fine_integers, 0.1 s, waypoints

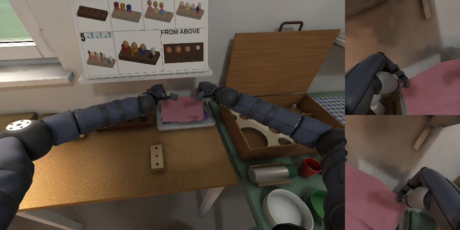R 673 -260 139, 40 15 -90, 91 -4 40, 0, tips 15 45 125, 16 57 127, 7 45 63, -10 43 56, -22 41 51. L 693 -99 140, 34 -36 -87, -91 10 -40, 0, tips 16 -44 125, 17 -57 127, 6 -45 63, -10 -43 56, -22 -42 51. Base. Head -12 46. Camera 129 -17 617, 68 -14 -72, -21 -98 0
67347,-26032,13884,20577,20390,5983,0,1473,4472,12506,1571,5743,12671,662,4502,6295,-981,4277,5562,-2179,4148,5082,69302,-9860,14028,-19233,23061,-8062,0,1594,-4402,12539,1741,-5689,12684,635,-4529,6285,-997,-4304,5589,-2181,-4169,5071,0,0,0,-2078,8023

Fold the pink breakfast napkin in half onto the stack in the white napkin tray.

66776,-26108,13840,20576,20389,5984,0,1772,6930,11476,2056,3217,11554,660,4431,6338,-975,4210,5607,-2134,4122,5123,68762,-9876,13999,-19291,23087,-7995,152,1759,-7028,11453,2024,-3049,11493,636,-4523,6271,-1009,-4329,5575,-2144,-4170,5067,18,-1,8,-2015,8023
